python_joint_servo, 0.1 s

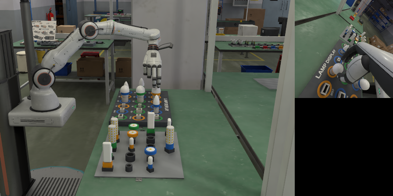R joints -27 41 62 -71 116 81, 681 177 146, 0 0 -100, 1 -100 0, 59, tips 21 26 177, 33 107 178, 9 107 178, -14 57 89, -30 54 82. Torso joints 418. Base. Camera 678 -1632 662, -3 95 -32, 100 3 1
arm.servo_j([-0.479, 0.715, 1.086, -1.245, 2.021, 1.409])
arm.gripper.move(0.059)
arm.move_thumb(0.021, 0.026, 0.177)
arm.move_index(0.033, 0.107, 0.178)
arm.move_middle(0.009, 0.107, 0.178)
arm.move_ring(-0.014, 0.057, 0.089)
arm.move_little(-0.030, 0.054, 0.082)
torso.move(0.418)
base.move(0.000, 0.000, 0.000)

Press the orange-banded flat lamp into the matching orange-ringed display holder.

arm.servo_j([-0.478, 0.713, 1.087, -1.247, 2.022, 1.408])
arm.gripper.move(0.058)
arm.move_thumb(0.022, 0.028, 0.177)
arm.move_index(0.033, 0.105, 0.178)
arm.move_middle(0.009, 0.105, 0.178)
arm.move_ring(-0.014, 0.057, 0.093)
arm.move_little(-0.030, 0.055, 0.083)
